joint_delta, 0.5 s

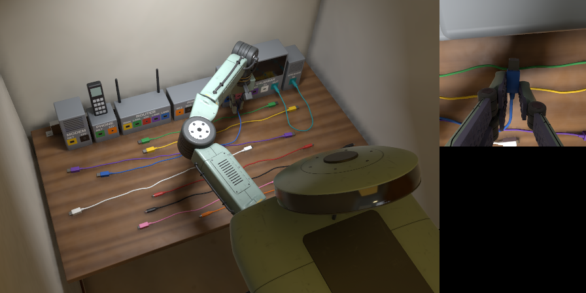R joints -23 101 92 75 -100 -90 -47, 824 -153 873, 3 0 -100, -8 -100 0, 14. Torso joints 619. Base. Camera -181 417 2123, 54 -28 -79, -39 -92 6

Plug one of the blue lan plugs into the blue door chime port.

R509486511476513508470486 B500500500
